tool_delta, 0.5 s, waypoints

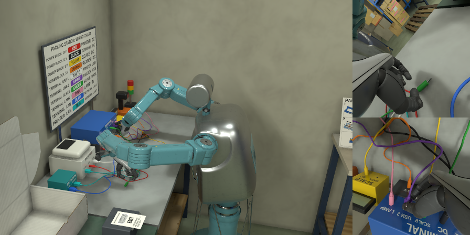R -305 860 1856, -70 11 71, 10 99 -6, 0, tips 17 41 123, 16 58 125, 7 45 63. L -192 947 1438, 2 100 6, -96 0 28, 13, tips 17 -27 107, 18 -67 108, 7 -43 74. Base. Camera 974, 2 40 92, 100 -4 0

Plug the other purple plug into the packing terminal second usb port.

R495497511496500498500t504535480i508464479m500500500 L500501501500500500501t500500500i499500500m500500500 B500500500
